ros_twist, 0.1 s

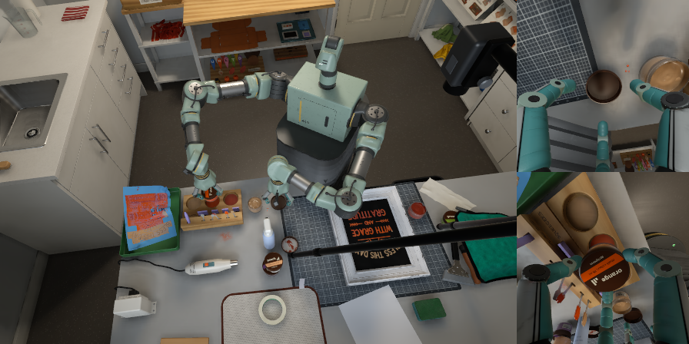R 546 -273 114, 0 0 -100, -92 40 0, 65, tips 0 -41 146, 43 14 145, -26 24 144. L 399 -14 67, 0 0 -100, 80 -59 0, 88, tips 0 52 147, 45 -26 146, -45 -26 146. Base. Camera 945 308 1280, -43 -33 -84, -52 85 -7

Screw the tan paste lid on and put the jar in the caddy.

right_twist: {linear: {x: 0.002, y: -0.007, z: -0.139}, angular: {x: 0.00, y: 0.00, z: 0.00}}
right_gripper: {position: 0.050}
right_thumb: {thumb_x: -0.010, thumb_y: -0.024, thumb_z: 0.016}
right_index: {index_x: 0.029, index_y: 0.012, index_z: 0.031}
right_middle: {middle_x: -0.030, middle_y: 0.024, middle_z: 0.029}
left_twist: {linear: {x: -0.009, y: -0.003, z: -0.162}, angular: {x: 0.00, y: 0.00, z: 0.00}}
left_gripper: {position: 0.088}
left_thumb: {thumb_x: 0.000, thumb_y: 0.000, thumb_z: 0.000}
left_index: {index_x: 0.000, index_y: 0.000, index_z: 0.000}
left_middle: {middle_x: 0.000, middle_y: 0.000, middle_z: 0.000}
cmd_vel: {linear: {x: 0.000, y: 0.000}, angular: {z: 0.00}}
